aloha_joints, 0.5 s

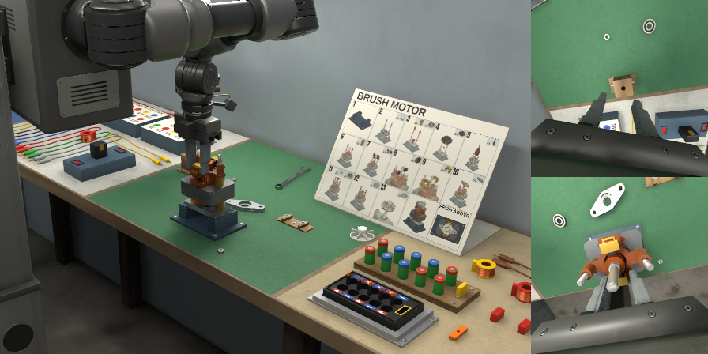R joints 90 2 -113 121 -70 -10 18, 350 -51 1036, -1 -1 -100, 14 -99 0, 35. L joints 95 27 -121 94 -61 3 -128, 540 240 1032, 1 0 -100, -97 24 -1, 45. Torso joints 928. Base. Camera -483 -1360 1678, 57 72 -40, 79 -61 1
[1.665, 0.472, -2.120, 1.637, -1.057, 0.048, -2.232, 0.41, 1.578, 0.037, -1.967, 2.105, -1.222, -0.179, 0.322, 0.31, 0.928, 0.000, 0.000, 0.000]

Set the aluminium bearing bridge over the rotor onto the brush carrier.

[1.664, 0.473, -2.121, 1.637, -1.056, 0.045, -2.232, 0.41, 1.663, 0.038, -1.939, 2.153, -1.213, -0.106, 0.377, 0.31, 0.929, 0.000, 0.000, 0.000]
